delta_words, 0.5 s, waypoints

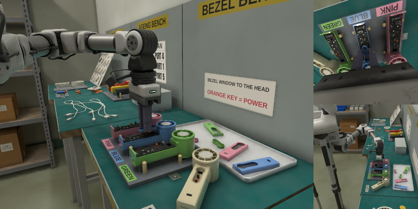R -39 209 560, -1 100 0, -45 0 89, 19. Base. Camera 290, -1 26 97, 100 4 0

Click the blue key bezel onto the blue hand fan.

R down 3 near 1 tipaway 1 tipright 1 close 10 B500500500
